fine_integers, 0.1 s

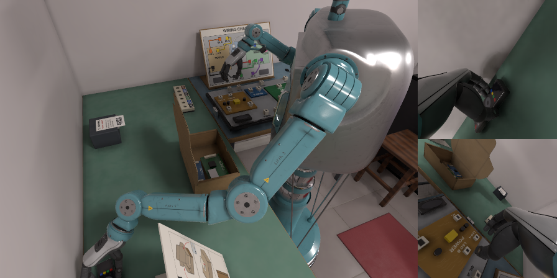R 381 -291 154, 0 0 -100, 71 71 0, 40, tips 15 20 124, 21 74 125, 4 75 125. L 489 622 17, -22 34 -91, -70 -71 -10, 36, tips 13 -19 124, 21 -70 125, 5 -71 125. Base. Camera 172 764 728, 21 -71 -67, -95 -30 1
38078,-29102,15351,12027,29011,9,3969,1515,1981,12414,2063,7442,12517,398,7459,12497,48924,62155,1673,-26553,10514,4863,3624,1273,-1895,12407,2141,-6953,12527,459,-7086,12512,0,0,0

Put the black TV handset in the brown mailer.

38075,-29038,15360,12028,29012,0,3998,1567,1941,12373,2105,7521,12490,400,7466,12493,48905,62203,1875,-26550,10501,4838,2131,1699,-4352,11806,2075,-5501,12127,444,-6286,12312,-2,3,-4
